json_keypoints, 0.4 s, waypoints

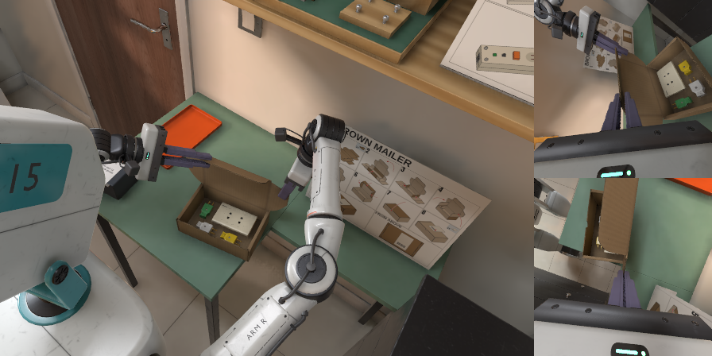R 587 -98 173, -8 22 -97, 97 24 -3, 2. L 505 103 223, 72 -55 -41, -56 -13 -82, 10. Base. Camera 68 -341 955, 53 31 -79, 60 -80 9
{"right": {"points": [597.2, -124.4, 290.1, 576.6, -101.0, 173.7, 597.7, -95.9, 173.0]}, "left": {"points": [417.9, 170.0, 272.4, 496.4, 101.4, 211.0, 513.3, 105.4, 235.5]}, "base": [0.0, 0.0, 0.000]}

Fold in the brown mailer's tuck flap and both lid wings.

{"right": {"points": [597.2, -123.5, 290.1, 577.1, -100.5, 173.6, 596.5, -95.8, 172.9]}, "left": {"points": [425.4, 203.5, 331.1, 464.9, 130.8, 238.5, 517.0, 142.3, 273.8]}, "base": [-0.1, 0.0, 0.000]}
